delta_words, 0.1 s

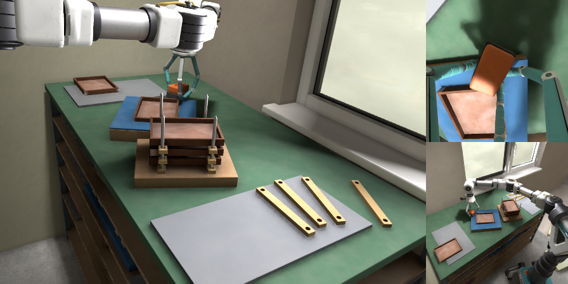R -83 428 1222, -6 100 -4, 82 2 -58, 39, tips 0 -44 198, 13 12 196, -10 13 195. Base. Camera 1290, 4 44 90, 100 -8 0

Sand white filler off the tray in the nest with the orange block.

R left 11 down 2 away 3 tipaway 0 close 15t500538491i501478496m495477497 B500500500
